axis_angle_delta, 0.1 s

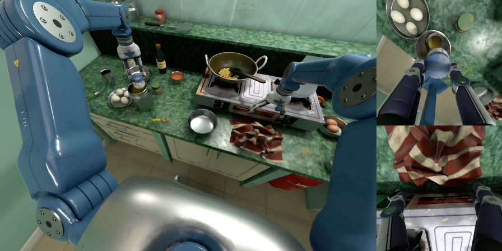R 660 -225 941, 0 0 -100, 0 100 0, 126, tips 0 -75 146, 12 74 147, -12 74 147. L 610 460 1058, -3 3 -100, 64 -77 -5, 49, tips 0 31 157, 12 -35 158, -12 -35 158. Camera 146 23 1465, 51 18 -84, 32 -95 -1

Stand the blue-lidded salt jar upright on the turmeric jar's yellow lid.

right position: 0.0 -0.1 0.0; rotation: 0.14 -0.99 -0.04 0.1
left position: 0.1 1.9 0.0; rotation: 0.94 0.11 0.32 0.4; gripper: 3.4; thumb: 0.0 -8.7 -4.5; index: 0.0 6.6 -2.3; middle: 0.0 6.5 -2.2
